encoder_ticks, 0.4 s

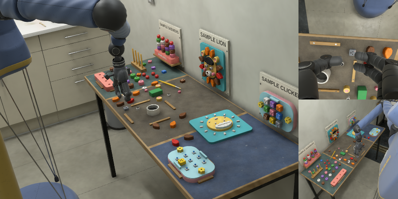R joints 86 80 -116 129 -67 -19 65, 442 -478 876, 0 0 -100, 33 94 0, 27, tips 0 -25 159, 15 24 161, -15 24 161. Torso joints 824. Base. Camera -619 -1881 1735, 59 67 -45, 71 -70 -11
3027,2960,732,3516,1287,1832,2784,27,0,-25,159,15,24,161,-15,24,161,824,0,0,2048

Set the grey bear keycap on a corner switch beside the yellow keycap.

3018,2947,733,3514,1296,1829,2792,27,0,-25,159,15,24,160,-15,24,161,824,0,0,2049
